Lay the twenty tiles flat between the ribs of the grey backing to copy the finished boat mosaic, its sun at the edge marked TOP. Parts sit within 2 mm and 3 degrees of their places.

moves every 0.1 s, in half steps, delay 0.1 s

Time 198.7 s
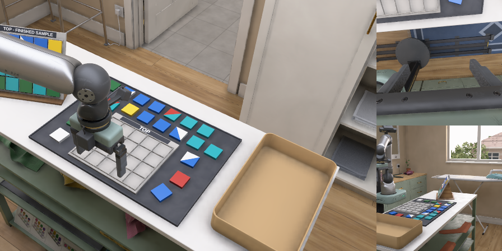C544 R462678394500600500585500447110e375596396

hold
B500496500
B500486500
B500473500
B500460500
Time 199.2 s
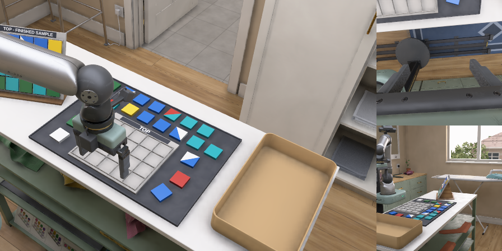C544 R466678392500600500585500447110e377596395

B500450500
B500444500
B499440500
B499439500
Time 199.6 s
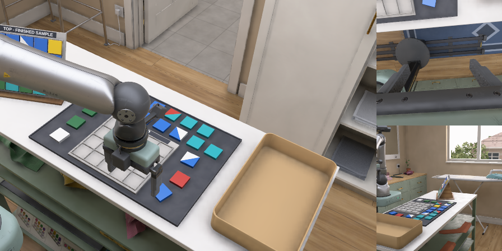C544 R485678380500600500585500447110e395596384

B500442500
B500448500
B500457500
B500468500
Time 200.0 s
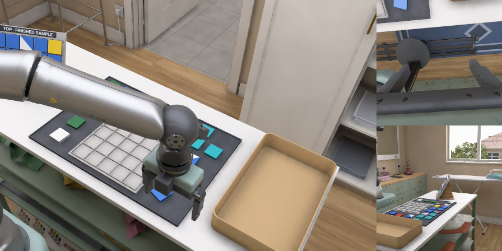C544 R506678367500600500585500447110e417596370

B500480500
hold
hold
hold
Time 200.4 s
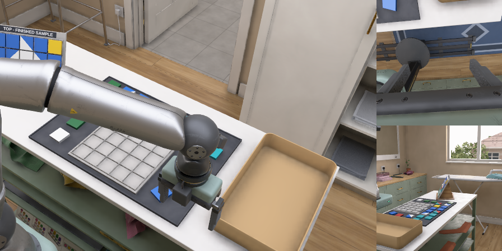C544 R513678363500600500585500447110e425596365

hold
hold
hold
R495500515500502500460
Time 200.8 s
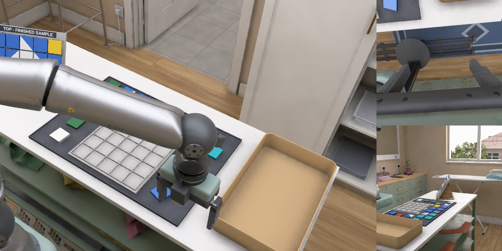C544 R512678363500600500585500447110e425596365

R486500533500504500460
R478506552500506500460
R473514567500506500484
R466522581500508500500
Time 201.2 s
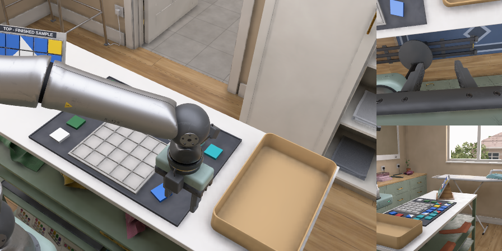C544 R509679372500600500583500444054e422595365

R462528588500510500500
R463536591502510501500
R464542589502510501500
R468540578500508500500
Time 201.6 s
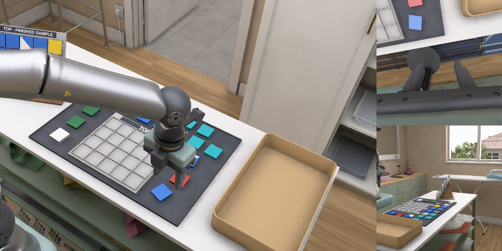C544 R501686391500600500579500438054e420595366

R472536564500506500500
R481530546502504501500
R488520528502504501500
R494510513
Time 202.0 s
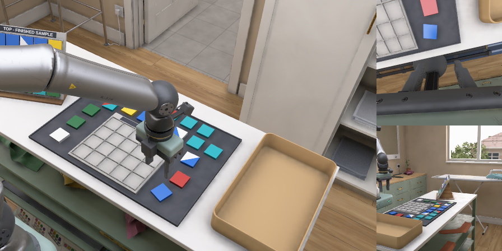C544 R495693404500600500576500435054e421596370

hold
hold
hold
R505514512501502498500
R508530524501504498500
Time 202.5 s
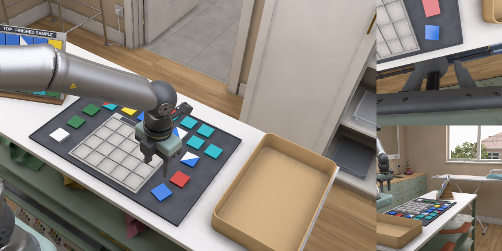C544 R495694405500600500575500434054e421596371

R507556530500506500500
R507578530500510500500
R508598529500512500500
R506608523500512500500
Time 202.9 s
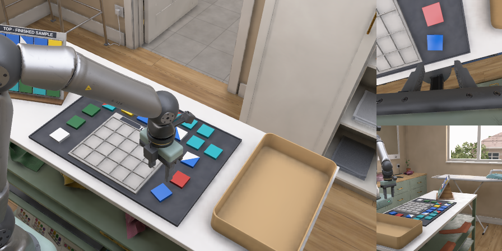C544 R497709412500600500571500430054e427598379

R504598518500512500500
R504580513500510500500
R502556510501506498500
R502534505
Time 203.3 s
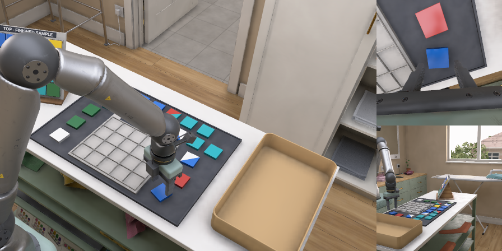C544 R498729416500600500565500424054e438605391

R499514502500502500500
R500504500
hold
hold
R500510500
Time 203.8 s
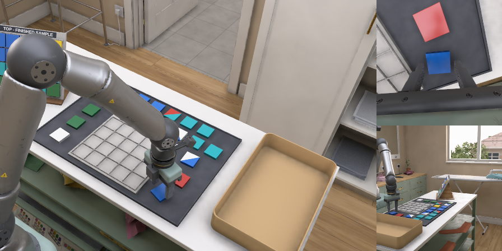C544 R498732416500600500564500423054e440607394

R500518500500498500500
R500518500
R500512500
hold
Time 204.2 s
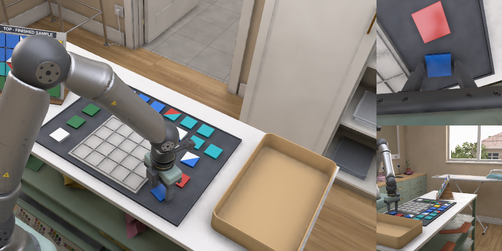C544 R498735416500600500565500424054e442609395

hold
hold
R500500500500500500487
hold
hold
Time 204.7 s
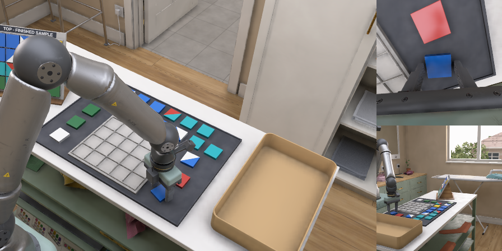C544 R498736416500600500565500424049e442609395

hold
R499494502
R498486504500500500494
R491474513500498500500
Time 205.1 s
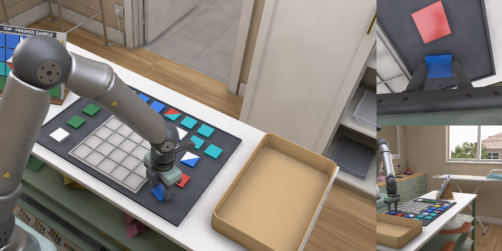C544 R498735416500600500565500424045e442609395

R484464528500496500500
R470468546500494500500
R459478564500492500500
R449488580500490500500
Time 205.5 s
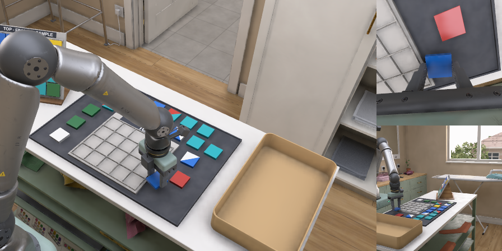C544 R493728424500600500567500426045e436606394

R440492593500488500500
R437494598500488500500
R437496598502488501500
R437500598502486501500e473514540
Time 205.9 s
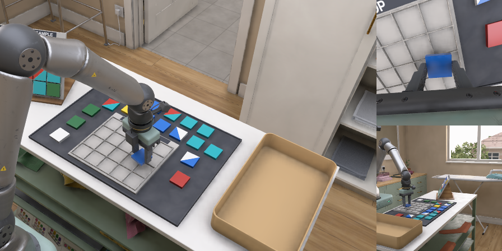C544 R480726445500600500574500432045e430606400

R436502600500486500500
R435504599500488500500
R437506598502488501500
R441508591502488501500
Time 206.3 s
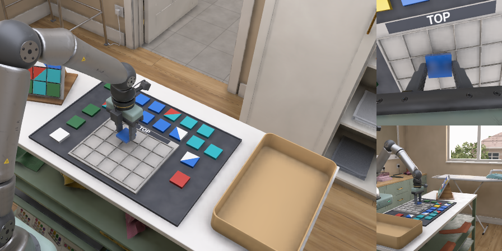C544 R465727467500600500580500440045e424610409

R449510580500490500500
R461510559500492500500
R477508538502494501500
R487506521
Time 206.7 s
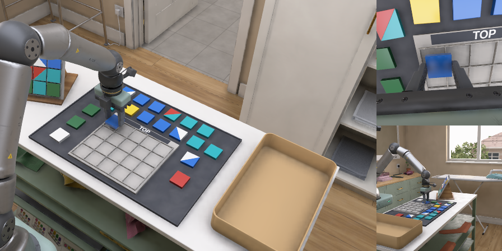C544 R455729482500600500584500446045e421616418

hold
R499500502
hold
hold
R501508498
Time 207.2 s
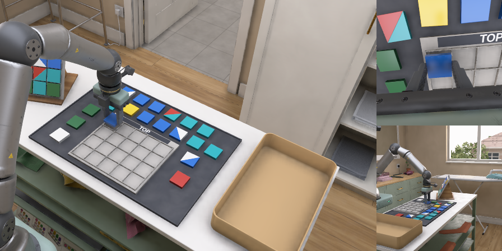C544 R454730484500600500585501447045e420617419

R501516498
R502516501
R500512500
R501508498
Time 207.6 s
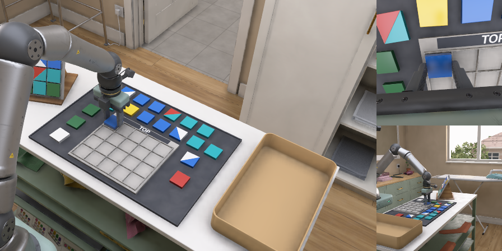C544 R454732484500600500585501447045e421618420

R500506500
R500504500
hold
hold
